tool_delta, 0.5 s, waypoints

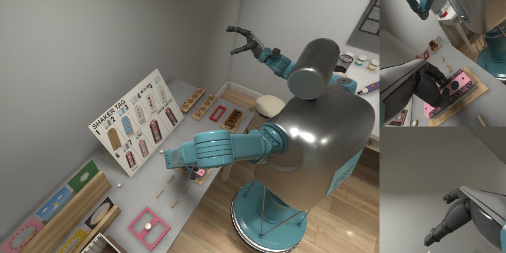R 173 552 885, -100 -5 -7, -5 -33 94, 96, tips 15 -12 123, 21 106 124, 4 106 125. L 12 930 516, 0 100 2, -54 1 -84, 41, tips 15 -16 125, 22 -70 126, 4 -73 126. Base. Camera 975, 0 79 62, 100 0 0

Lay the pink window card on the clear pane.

R500500500 L500500510500500500485t501487498i500508498m500504499 B500500500
